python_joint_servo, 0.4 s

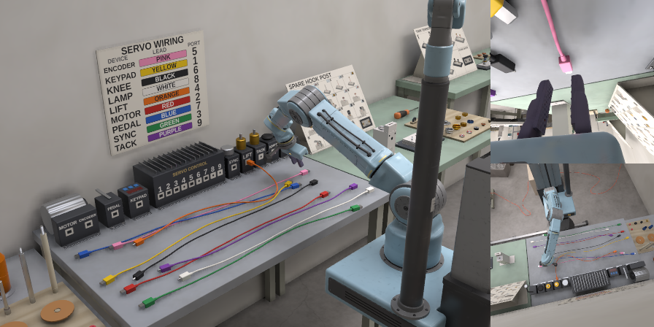R joints -6 61 -32 71 -11 56 66, 687 -191 861, -1 -42 -91, 100 -5 1, 25. Torso joints 502. Base. Camera -616 1146 1705, 70 -59 -41, -66 -75 -3
arm.servo_j([-0.109, 1.058, -0.561, 1.246, -0.197, 0.986, 1.147])
arm.gripper.move(0.025)
torso.move(0.502)
base.move(0.000, 0.000, 0.000)

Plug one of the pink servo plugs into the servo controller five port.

arm.servo_j([-0.059, 1.132, -0.551, 1.205, -0.169, 0.960, 1.165])
